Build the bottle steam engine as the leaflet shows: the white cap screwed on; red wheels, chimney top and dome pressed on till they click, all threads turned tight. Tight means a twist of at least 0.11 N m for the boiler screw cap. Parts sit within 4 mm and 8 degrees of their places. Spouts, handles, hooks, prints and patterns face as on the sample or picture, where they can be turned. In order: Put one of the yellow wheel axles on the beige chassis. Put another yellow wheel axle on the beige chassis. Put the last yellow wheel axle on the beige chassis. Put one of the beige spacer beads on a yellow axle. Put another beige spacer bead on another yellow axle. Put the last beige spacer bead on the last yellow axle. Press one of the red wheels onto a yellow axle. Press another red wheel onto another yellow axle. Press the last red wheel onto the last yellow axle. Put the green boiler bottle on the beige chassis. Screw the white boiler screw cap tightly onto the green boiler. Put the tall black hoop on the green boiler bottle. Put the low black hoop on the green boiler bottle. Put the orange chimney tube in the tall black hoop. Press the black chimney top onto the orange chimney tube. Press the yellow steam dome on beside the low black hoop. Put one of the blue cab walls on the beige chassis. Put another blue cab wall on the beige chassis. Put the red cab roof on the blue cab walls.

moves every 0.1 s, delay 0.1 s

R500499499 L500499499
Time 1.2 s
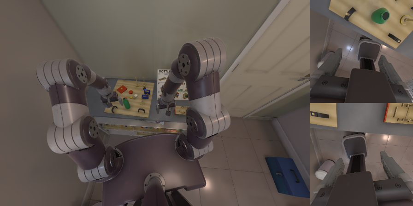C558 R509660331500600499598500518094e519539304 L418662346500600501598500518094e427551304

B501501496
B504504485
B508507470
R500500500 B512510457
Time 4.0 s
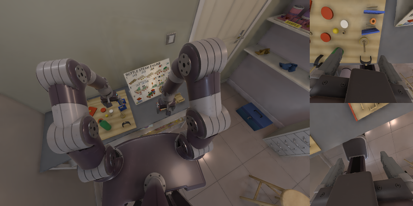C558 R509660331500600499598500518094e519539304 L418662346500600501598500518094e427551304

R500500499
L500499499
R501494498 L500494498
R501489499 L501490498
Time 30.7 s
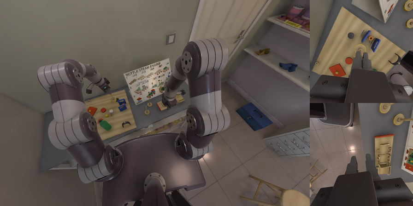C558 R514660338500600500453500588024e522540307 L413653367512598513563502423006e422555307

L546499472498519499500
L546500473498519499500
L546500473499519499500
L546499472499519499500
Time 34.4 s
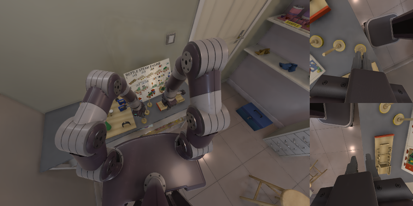C558 R514660338500600500453500588024e522540307 L470681333523597493475499403006e450564307

L500500499
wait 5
L499499499
hold
hold
hold
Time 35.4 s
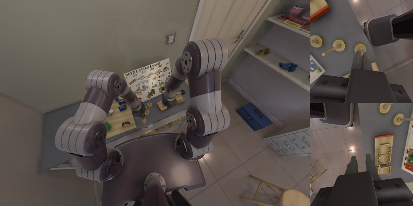C558 R514660338500600500453500588024e522540307 L470681333523597493475499403006e450564307

R500493499 L500499499501500500522
R501489500
R505495505502496499500
R510505512503491498500
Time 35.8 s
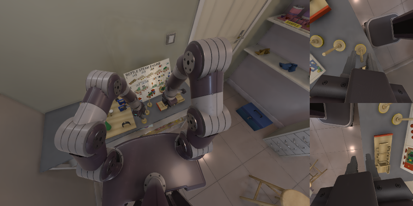C558 R515658339500600501452500588024e522539305 L470681333523597494475500403028e450564307

R516511521506483497500 L500500499
R520514528509475497500 L500497499
R521514528509470496500 L500480499
R520513527510469496500 L498466499499499500500
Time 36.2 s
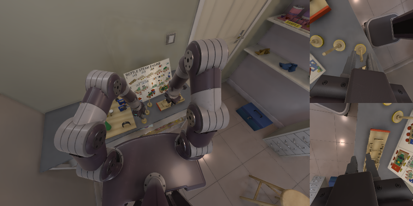C559 R522663348502599510428495569024e525542311 L470680332523597494475500403028e450563306

R519512525510469496500 L488477500498494501500
R518512525509469496500 L477496502497488502500
R517512527509469496500 L469506505496479503500
R518511527509469497500 L466508506495472504500
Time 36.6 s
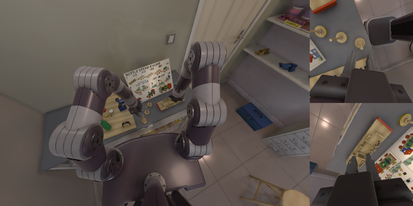C558 R531671361499597525403493523024e531549321 L461673334522597494493496400028e444557304

R519511527510469496500 L467508504494469505500
R519514527510470496500 L468507503494469506509
R518519525510470497500 L469507502495469505500
R514524522509472498500 L470507503495468505500
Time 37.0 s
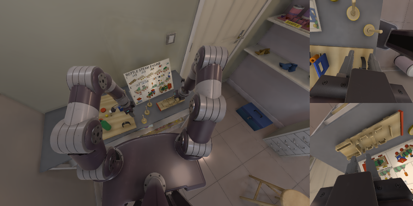C558 R539678373489593536403497476024e542558329 L447677336519598495539488409037e437559308

R506525515506480499500 L471506503495468505500
R500522508503489500500e509523517 L472506503496468505500e492502502
R498513503502496500500e504511509 L472506503497468505500e486505506
L472506503497469505500
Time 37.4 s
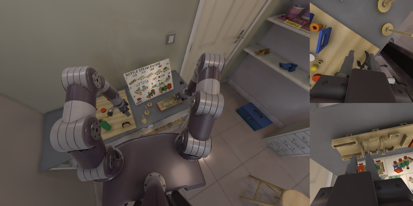C559 R541688377482591537409499458024e546567334 L436680338514599497574487434037e432561309

L472507502497469504500
L472506504497468504500
L473506504497468504500
L473506503498468505500
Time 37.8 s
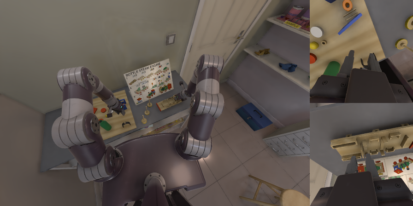C559 R541688377482591538409500458024e547569335 L423684340510599497598490484037e424565312

L472506503499469505500
L471506504499469504500
L471507503499468504500
L470508503499468504500
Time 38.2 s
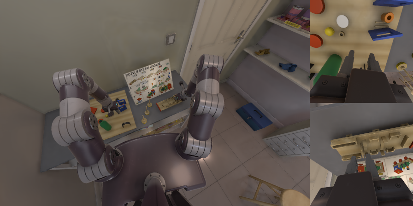C559 R541688377482591538409500458024e546569335 L412687342506600499597495525037e419567313

L469511504500468503500
L471515503500470503500
L480517502500475503500
L489516501501482503500
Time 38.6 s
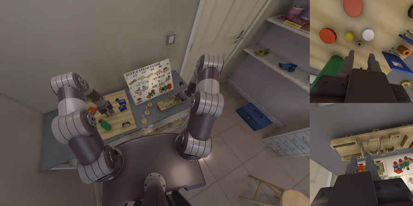C559 R541688377482591538409500458024e547569335 L399692344502600500575499566037e412573314

L496510500501490502500
hold
hold
hold
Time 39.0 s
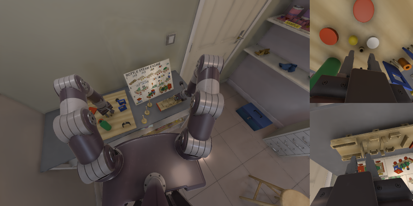C559 R541688377482591538409500458024e547569335 L397696344500600500566500575037e410577316

R498507501 L500507499
R496515503 L500516499
R495518505 L500518499
R496517505 L500515499500500500463
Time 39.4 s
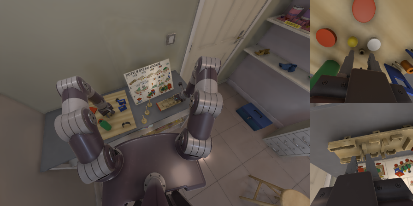C559 R539694379482591538409500458024e546574337 L397702344500600500566500575037e409582317

R497515504 L500508498
R498512504
R499506502 L500499499
R499501500
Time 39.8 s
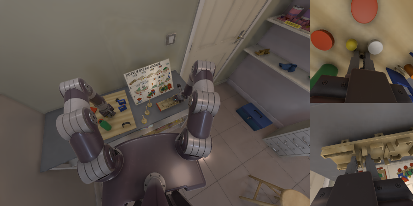C559 R538699380482591538409500458024e545579339 L397704344500600500566500575015e409584318

hold
R500499499500500500476
hold
hold
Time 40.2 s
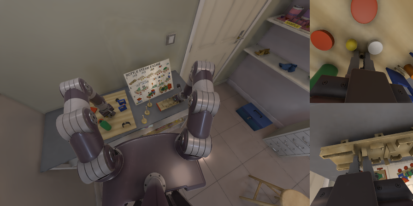C559 R538699381482591538409500458005e545579340 L397704344500600500566500575015e409584318

hold
hold
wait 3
R500489500500501501500 L501488500500505499500
R499475499500504503500 L502475500500511499500
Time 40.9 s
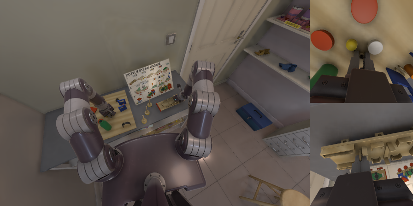C559 R538699380482591538409500458004e545578339 L397704344500600500567500575015e409582317

R494463495500513509500 L505467500500520498500
R488459490500521515500 L509466501500528497500
R481463486498524520500 L514468502500531497500
R475470482495524523500 L517471504500532496500
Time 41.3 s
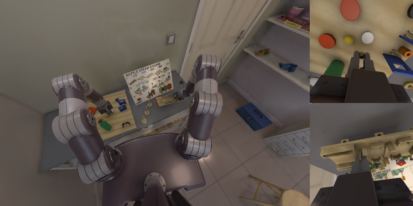C559 R536685379479588542404488475004e544567334 L399692345503600500585498553015e411573314

R472479480493522523500 L519475506500532496500
R471484479492521524500 L521478506500532496500
R471487479490521525500 L522481506501533496500
R473489479489520525500 L522482506502533495500
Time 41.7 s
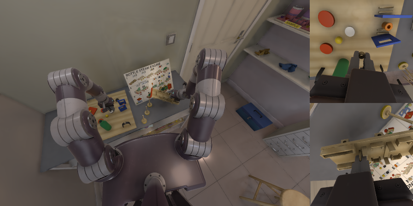C559 R523675370463581545414452516004e542559329 L409679348508600498600492501015e418564312

R473489479487519525500 L523483505503532495500
R473489479486519525500 L523483506503532496500
R474489479485517524500 L522484506503532496500
R474489480483517524500 L522484506503532495500
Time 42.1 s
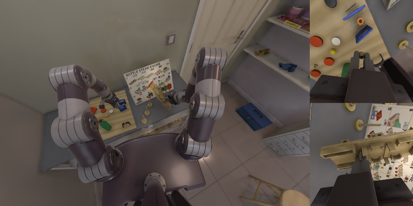C559 R513671363450574544441433545004e541558329 L418673350512599497590488458015e422561311

R474489480482516524500 L523484506504532495500
R474489479481515524500 L523483506504532495500
R473488478480513524500 L523482506505532495500
R473488478479512523500 L523483506505531495500
